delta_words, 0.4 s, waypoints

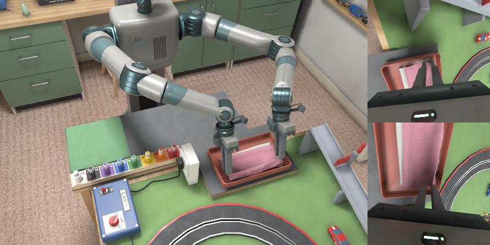R 188 1081 715, 12 93 -36, 30 -37 -88, 15. L 413 1083 793, 12 93 -35, 31 -37 -88, 15. Camera 1130, 1 75 66, 100 -1 0

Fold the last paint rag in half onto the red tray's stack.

R right 0 tipaway 0 open 13 L left 1 down 1 tipaway 0 open 13
